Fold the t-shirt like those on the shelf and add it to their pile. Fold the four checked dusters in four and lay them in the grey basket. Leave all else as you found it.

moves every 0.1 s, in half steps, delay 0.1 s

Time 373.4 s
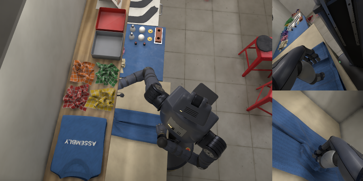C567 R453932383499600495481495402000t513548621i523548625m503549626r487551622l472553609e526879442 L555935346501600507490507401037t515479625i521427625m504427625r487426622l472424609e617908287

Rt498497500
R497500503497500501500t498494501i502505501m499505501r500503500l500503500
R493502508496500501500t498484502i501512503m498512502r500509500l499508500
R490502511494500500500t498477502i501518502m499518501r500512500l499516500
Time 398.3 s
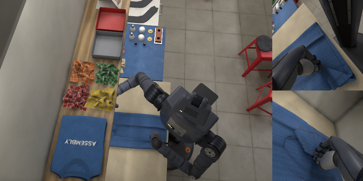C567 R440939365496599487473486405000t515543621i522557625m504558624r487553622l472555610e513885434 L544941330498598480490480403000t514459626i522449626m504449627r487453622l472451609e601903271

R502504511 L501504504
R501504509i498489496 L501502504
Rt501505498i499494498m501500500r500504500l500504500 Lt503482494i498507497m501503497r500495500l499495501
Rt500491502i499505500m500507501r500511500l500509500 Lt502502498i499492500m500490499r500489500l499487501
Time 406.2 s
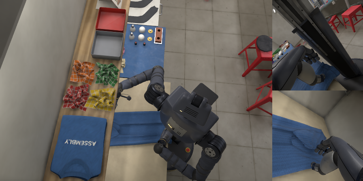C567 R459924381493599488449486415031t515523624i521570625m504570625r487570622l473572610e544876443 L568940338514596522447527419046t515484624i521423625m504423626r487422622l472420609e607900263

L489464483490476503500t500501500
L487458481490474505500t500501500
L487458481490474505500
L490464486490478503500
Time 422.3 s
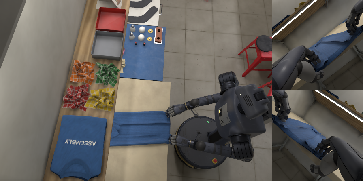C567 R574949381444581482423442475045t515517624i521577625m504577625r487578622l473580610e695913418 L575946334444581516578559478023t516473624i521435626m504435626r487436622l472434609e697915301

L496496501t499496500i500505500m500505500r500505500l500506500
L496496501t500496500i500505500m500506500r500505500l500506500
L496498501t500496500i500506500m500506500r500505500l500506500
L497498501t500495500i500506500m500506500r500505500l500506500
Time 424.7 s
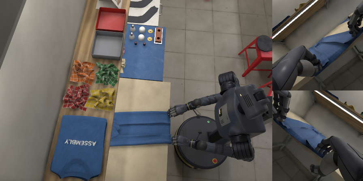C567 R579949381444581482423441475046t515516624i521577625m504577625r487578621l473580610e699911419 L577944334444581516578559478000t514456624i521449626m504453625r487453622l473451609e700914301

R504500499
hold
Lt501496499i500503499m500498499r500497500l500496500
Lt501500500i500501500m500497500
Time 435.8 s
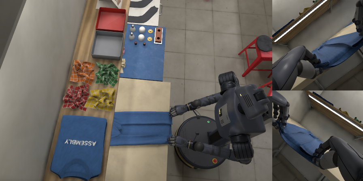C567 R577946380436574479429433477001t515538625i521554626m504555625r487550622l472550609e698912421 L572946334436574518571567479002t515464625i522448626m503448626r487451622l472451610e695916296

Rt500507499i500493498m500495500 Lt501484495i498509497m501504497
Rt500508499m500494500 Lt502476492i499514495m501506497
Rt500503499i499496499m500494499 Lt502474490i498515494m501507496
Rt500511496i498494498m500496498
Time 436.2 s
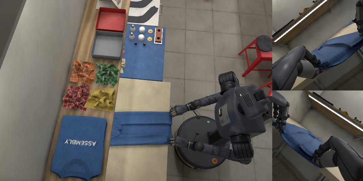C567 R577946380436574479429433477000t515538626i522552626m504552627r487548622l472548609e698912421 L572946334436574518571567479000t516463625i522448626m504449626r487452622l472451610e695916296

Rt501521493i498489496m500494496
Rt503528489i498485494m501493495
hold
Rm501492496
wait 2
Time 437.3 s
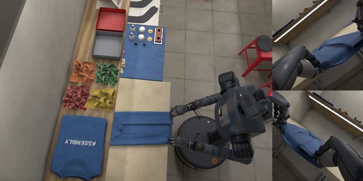C567 R578946380436574479429433477000t514541625i521551626m504552626r487547622l472548609e699911421 L573946334436574518571567479000t514462625i518448626m505449626r487452622l472451610e696916296

R511500498t503525490i499487495l500501500 L504500499
R509500499t502511496i500498499m500503499r499510502l496509503 L503500499
R508500501t501484500i501521502m499521500r498526503l497525503
R508502503t501466500i500533501m500532500r498537501l500537500
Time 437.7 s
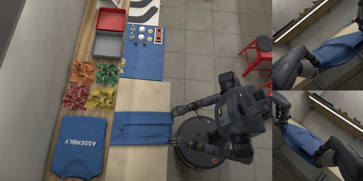C567 R580946379436574479429433477000t514540625i521551626m504554626r487552623l470553611e701910422 L574945334436574518571567479000t514462625i518448626m505449626r487452622l472451610e697915296

R508502503t501461499i499537498m500532499r501532498l503532497 L500498500
R508500503t500474499i499523498
R506500502i500510498r502509498l502508497
R504502501
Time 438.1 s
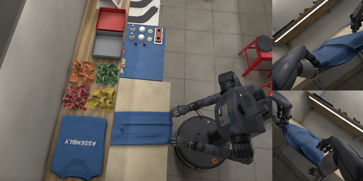C567 R582946380436574479429433477069t515505625i521588626m504588625r487588622l472588610e702909422 L574945334436574518571567479000t514462625i518448626m505449626r487452622l472451610e697915296

hold
R501502503
Rl500504499
R499502502
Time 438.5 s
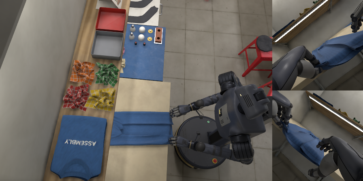C567 R583947380436574479429433477071t515503625i521589625m504589625r487590621l473588609e702908423 L574945334436574518571567479000t514462625i518448626m505449626r487452622l472451610e697915296

R497502501 L500498500
R497504501
R499504502
R497504501
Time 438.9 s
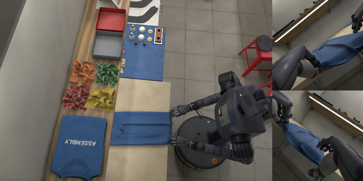C567 R582947380436574479429433477071t515503625i521589625m504589625r487590621l473591609e702908423 L574945334436574518571567479000t514462625i518448626m505449626r487452622l472451610e697915296

R497504501
R497502501
R497502501
R497504501
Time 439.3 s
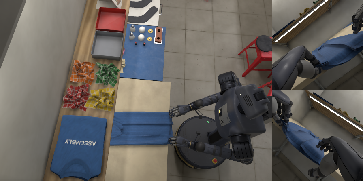C567 R582948381436574479429433477071t515503625i521589625m504589625r487590621l473591609e701909424 L574945334436574518571567479000t514462625i518448626m505449626r487452622l472451610e697915296

R497504501
R497502501
R497502501
R497502501
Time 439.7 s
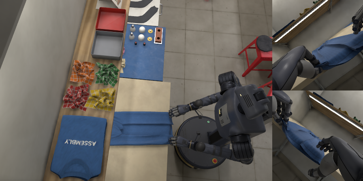C567 R581948381436574479429433477071t515503625i521589625m504589625r487590621l473591609e700909424 L574945334436574518571567479000t514462625i518448626m505449626r487452622l472451610e697915296

R499502502
R499502502
hold
hold
hold
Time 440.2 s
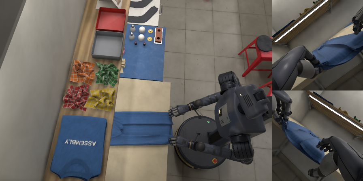C567 R581949381436574479429433477071t515503625i521589625m504589625r487590621l473591609e700909425 L574945334436574518571567479000t514462625i518448626m505449626r487452622l472451610e697915296

hold
R495502496t500493500i500508500m500508500r500507500l499507497
R492504493
R489504490i500506500
R487504489m500502500
R486504491
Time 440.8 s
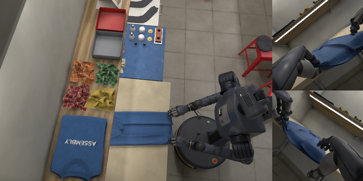C567 R579950380436574479429433477085t515497625i521597625m504597625r487597622l472595607e699911423 L574945334436574518571567479000t514462625i518448626m505449626r487452622l472451610e697915296

R487504494l500502499
R484500497
R482500498
R482500498
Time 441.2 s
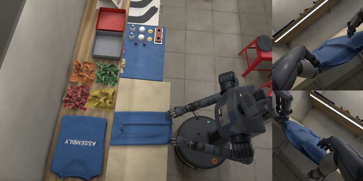C567 R576950379436574479429433477086t515496625i521597625m504597625r487597622l472596607e696913421 L574945334436574518571567479000t514462625i518448626m505449626r487452622l472451610e697915296

R480498497
R479498499
R479500499
R481500500
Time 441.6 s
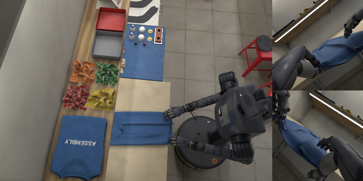C567 R572950378436574479429433477086t515496625i521597625m504597625r487597622l473596607e692915420 L574945334436574518571567479000t514462625i518448626m505449626r487452622l472451610e697915296

R485498501
R489498501
R492498499
R496496499
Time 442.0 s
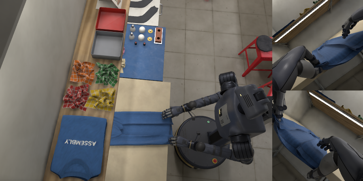C567 R568950378436574479429433477086t515496625i521597625m504597625r487597622l473596607e689916420 L574945334436574518571567479000t514462625i518448626m505449626r487452622l472451610e697915296

R500494500
R500492500
R500490500t500503500i500496500m500496500r500496500l500496502
R504492499t500504500i500495500m500495500r500495500
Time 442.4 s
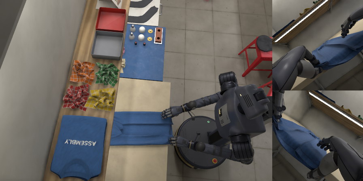C567 R568949378436574479429433477086t515496625i521597625m504597625r487597622l473596607e689916419 L574945334436574518571567479000t514462625i518448626m505449626r487452622l472451610e697915296

R506494500t500504500i500495500m500495500r500495500
R510494501t500504500i500496500m500496500r500496500
R513494500t500504500m500497500
R513494500t500504500i500497500r500494500l500496501
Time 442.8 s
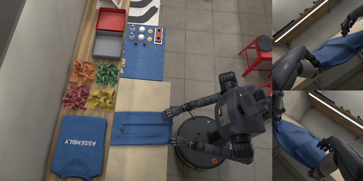C567 R569947378436574479429433477076t515501625i521591625m504592625r487592621l473592608e691916419 L574945334436574518571567479000t514462625i518448626m505449626r487452622l472451610e697915296

R510494501t500502500i500497500m500497500r500497500l500495501
R508496501t500509500i500495500m500495500r500495500l500494501
R508494501t500509500i500495500m500495500r500495500l500495500
R506494502t500504500i500495500m500495500r500495500
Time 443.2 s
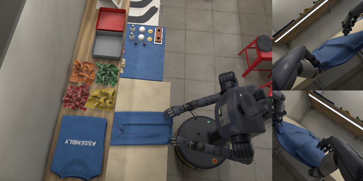C567 R571946378436574479429433477068t515505625i521587625m504588625r487587621l473586609e693914419 L574945334436574518571567479000t514462625i518448626m505449626r487452622l472451610e697915296

R506494502t500503500i500495500m500495500r500496500
R506494502i500499500m500499500r500496500l500498500
R504496501t500510499i500496500m500498500r500496500l500497500
R504496501t500501500i500499500
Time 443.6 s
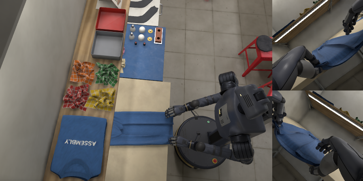C567 R573945379436574479429433477056t515511625i521582625m504582625r487581621l473583609e694914419 L574945334436574518571567479000t514462625i518448626m505449626r487452622l472451610e697915296

Rt500509499i500493500m500496500r500496500l500496500
Rt500497500i500501500m500498500r500502500l500502500
R500500500i500501500l500503500
hold
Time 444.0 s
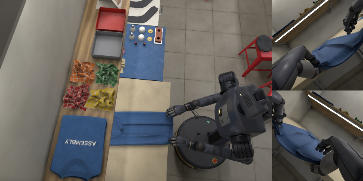C567 R573944379436574479429433477046t515518624i521578625m504580625r487577622l473579609e695913420 L574945334436574518571567479000t514462625i518448626m505449626r487452622l472451610e697915296

hold
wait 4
R502500501t500502500i500499500r500494500l500494500
R503500503t500508500i500496500m500498500
R503500503t500505500i500495500m500495500r500496500l500496500
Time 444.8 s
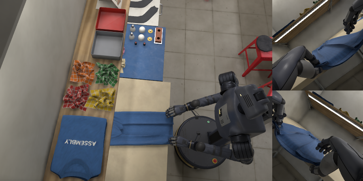C567 R573944379436574479429433477051t515514624i521580625m504580625r487578622l473580609e695913420 L574945334436574518571567479000t514462625i518448626m505449626r487452622l472451610e697915296

R503500503t500505500i500495500r500496500l500497500
R504502501i500495500m500495500
R504502501t500502500i500498500m500499500r500496500l500496500
R504500501t500509498i500495499m500498499r500496500l500496500
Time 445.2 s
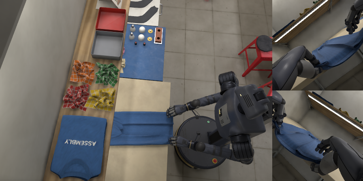C567 R574944380436574479429433477039t515520624i521574625m504574625r487573622l472575609e696913420 L574945334436574518571567479000t514462625i518448626m505449626r487452622l472451610e697915296

R504500501t500504500i500495500m500495500r500495500l500495500
R506502502t500503500
Rt500501501i500497501r500496500l500495500
R504500501t500503500i500496500m500495500r500497500
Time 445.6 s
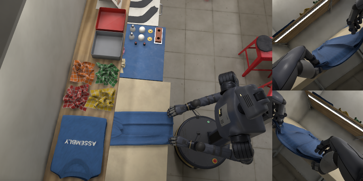C567 R575945380436574479429433477030t515525624i521569625m504570625r487568622l472570609e697912421 L574945334436574518571567479000t514462625i518448626m505449626r487452622l472451610e697915296

R504500501t500503500i500495500m500495500r500495500l500495500
R504500501t500504500i500495500m500495500
R504500501i500495500m500495500r500495500l500494500
R504500501t500504500i500494500m500495500r500495500l500494500
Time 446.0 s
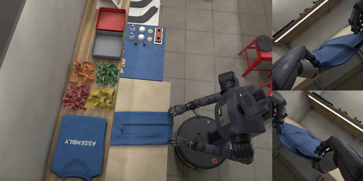C567 R576945380436574479429433477021t515528624i521563626m504564625r487563622l472565609e697912421 L574945334436574518571567479000t514462625i518448626m505449626r487452622l472451610e697915296

R504500501t500504500i500494500m500495500r500495500l500494500
R504502501t500504500i500494500m500495500r500495500l500494500
R504504501t499504500i500494500m500495500r500495500l500494500
Rt499504500i500494500m500495500r500495500l501494500
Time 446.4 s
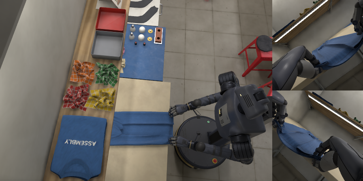C567 R577945380436574479429433477010t516533624i521557626m504558625r487557622l472558609e698911422 L574945334436574518571567479000t514462625i518448626m505449626r487452622l472451610e697915296

R502502501t500504500i500494499m500495500r500495500l501494500
Rt500505500i500493499m500495500r500495500l501494500
Rt500505500i500494498m500495500r500495500
Rt500506500m500494500r500495500
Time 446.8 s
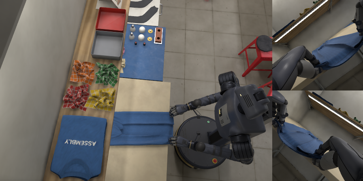C567 R577945381436574479429433477003t515535625i521552626m504553626r487551622l473550610e698911422 L574945334436574518571567479000t514462625i518448626m505449626r487452622l472451610e697915296

Rt500503499m500494499
Rt501513496i499493498m500496498
Rt502522492i498488496m500494496
Rt503528489i498485494m501493495
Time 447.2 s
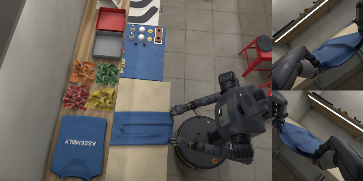C567 R577945381436574479429433477001t515535625i522551626m504551626r487547622l473549610e698911422 L574945334436574518571567479000t514462625i518448626m505449626r487452622l472451610e697915296

hold
Rm501493496
hold
hold
R500496500 L500494500501500498500
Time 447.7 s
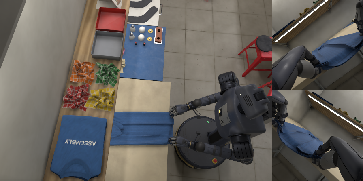C567 R577945381436574479429433477000t515535625i523550626m505551626r487547622l473549610e698911422 L574945334436574518571567479000t514462625i518448626m505449626r487452622l472451610e697915296

R498488499501500496500 L498488499499500496500
R496480499502500494500 L498482499498500495500
R496476499502500494500 L498480499498500495500
R494474498502500494500 L497476501498500493500
